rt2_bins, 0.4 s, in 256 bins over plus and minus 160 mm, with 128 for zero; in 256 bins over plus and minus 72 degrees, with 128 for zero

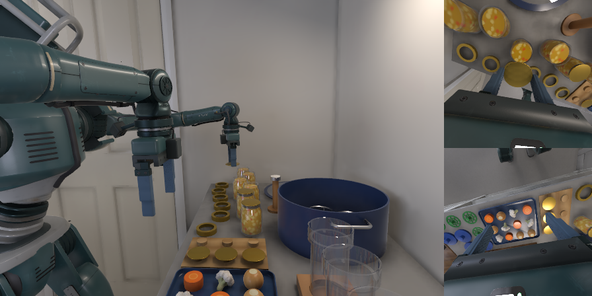R 408 -99 220, 0 0 -100, -4 100 0, 110. L 487 463 161, 0 -1 -100, 26 -97 1, 56. Base. Camera 603 -557 392, -15 97 -17, 99 15 -4

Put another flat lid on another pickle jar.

0 128 128 128 128 128 128 0 146 131 105 128 128 128 145 128 128 128
